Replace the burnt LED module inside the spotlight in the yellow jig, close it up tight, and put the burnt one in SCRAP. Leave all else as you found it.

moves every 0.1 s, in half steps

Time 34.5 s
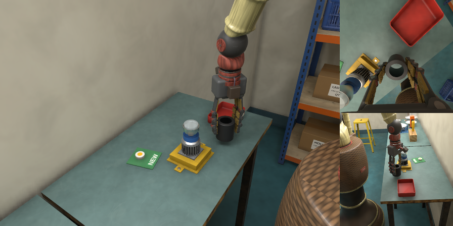C533 R541629423500600499598500521058e568468380

R502524498
R502512498
R502504500
hold
hold
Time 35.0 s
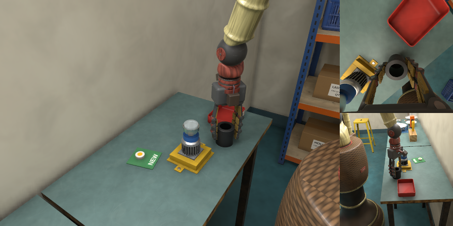C533 R541634423501600500598499519058e566471382

hold
R502496500500500500511
hold
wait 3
R504498498
hold
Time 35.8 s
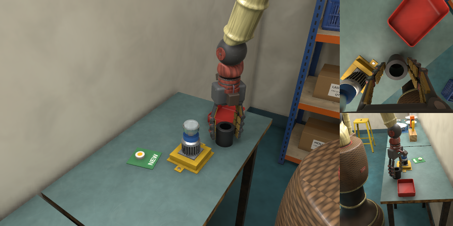C533 R541634423501600500598499520069e566471382

hold
R502488500
R502474500
R502456500500512502500
R502440500500534502500
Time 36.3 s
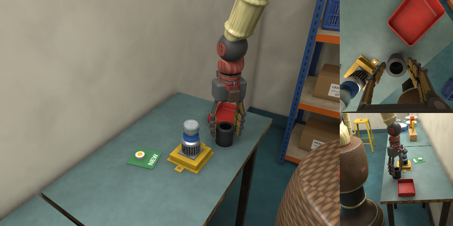C533 R541629423500600500599500517069e568468379

R500426498500564500500
R493418495500592500500
R478418486498606500500
R461424476498610500500
R446434467500608500500
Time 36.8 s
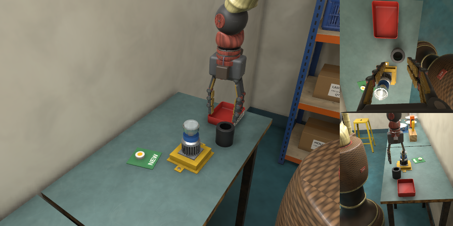C533 R537610420500600500581500441069e573458366

R438446462500606500500
R433456459498604500500
R431470455498604500500
R431482455498604502500
R438500460500608502500
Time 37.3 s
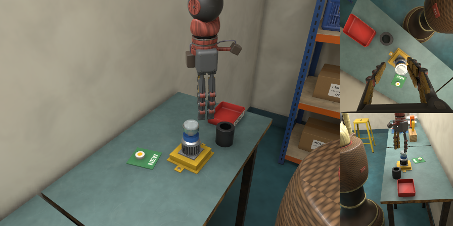C533 R519600410501600500498500400069e569454358

R451518469498608502500
R472540481498592502500
R489550493498566502500
R502544498500536502500
R504528498
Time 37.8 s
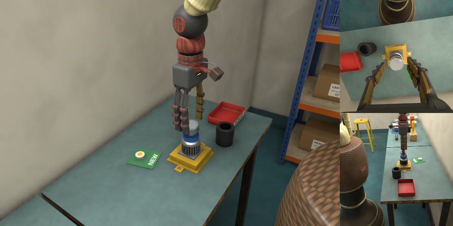C533 R512609406501600500434500425069e562459361

R504510498
hold
hold
R502498498498500500476
hold
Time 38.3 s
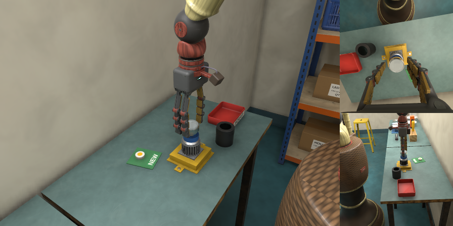C533 R512611405500600500434500425069e561460362

R502498500500500500500
hold
hold
hold
hold
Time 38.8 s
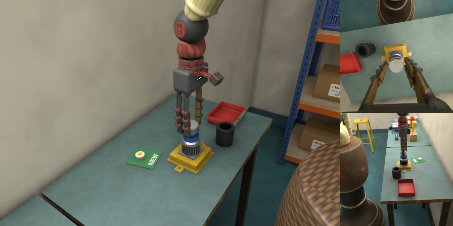C533 R512611405500600500434500425049e561460362

hold
R504490500
R504478500
R501468488
R494464466
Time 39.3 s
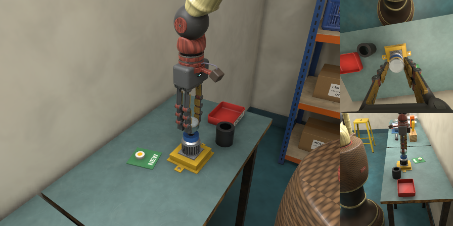C533 R512608405500600500433500425048e563458360

R489472437
R483490413
R482516401
R482536405
R485556417
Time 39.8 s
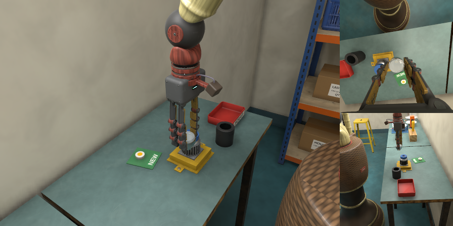C533 R507609384501600501433501425048e562456350

R489574431
R493582450
R497580470
R501566486
R503548494
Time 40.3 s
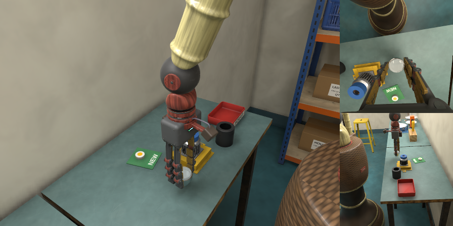C533 R505628372501600500434501425048e548466352

R504530498
R502516500
R502506500
hold
hold
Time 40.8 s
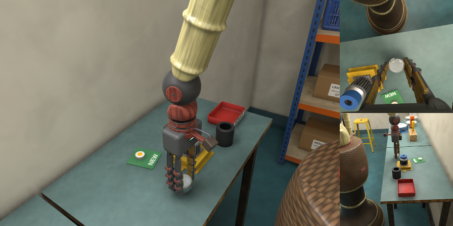C533 R505634372500600500434500425048e545469353

hold
R502498500500500500512
hold
hold
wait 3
R504496500
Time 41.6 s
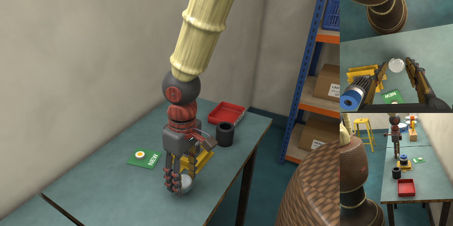C533 R505634372500600500434500425060e545469353

hold
R502492500
R502484500
R502470500500510500500
R504456500500530500500
R503444506500556500500
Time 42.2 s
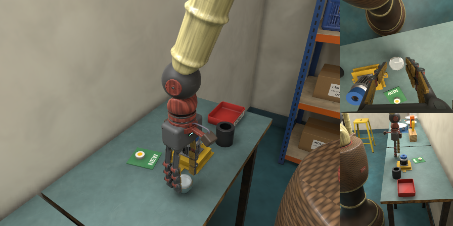C533 R505628372500600500427500432060e548466352

R506438515500580500500
R507440531500594500500
R511446545500598500500
R516456557500600500500
R517462565500600500500
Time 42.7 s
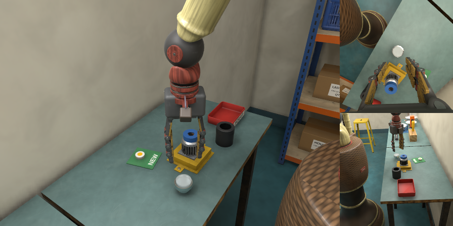C533 R507615381500600500400500507060e558459352

R517470569500598500500
R517478571500598498500
R517488569500598498500
R517496565502598498500
R516504555502600500500
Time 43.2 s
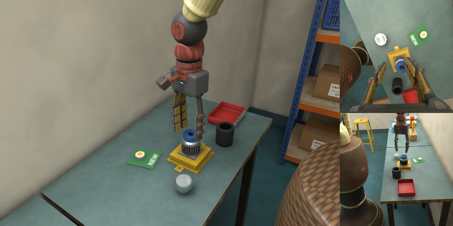C533 R511610399500600499443501582060e561459359

R510512541502600500500
R506522523502588500500
R505530510502568500500
R504528502502544500500
R504520498
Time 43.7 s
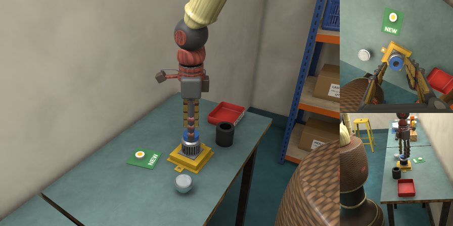C533 R512617405500600499510501600060e558463364

R502510498
hold
hold
R502496500500500500500
hold
hold
